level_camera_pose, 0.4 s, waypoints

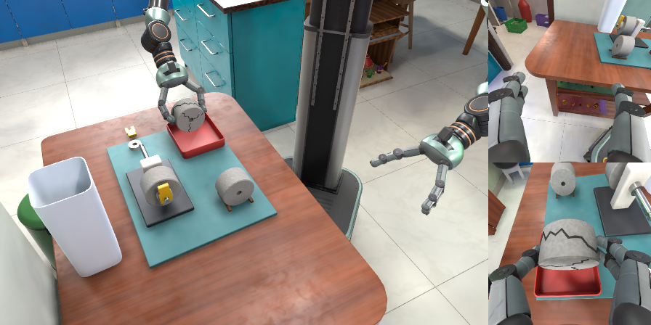R -177 630 865, 37 65 -67, -89 4 -45, 76, tips 0 -48 146, 12 45 146, -12 45 147. L 329 612 567, -79 44 -43, -50 -4 86, 126, tips 0 75 145, 12 -74 147, -12 -74 147. Base. Camera 731, -2 69 72, 100 3 0
R456657466537565433411504455076t500500500i500500500m500500500 L582653392421544457450496586126t500500500i500500500m500500500 B500500500

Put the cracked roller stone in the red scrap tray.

R458657467537565433411505456061t500528496i500478497m500478497
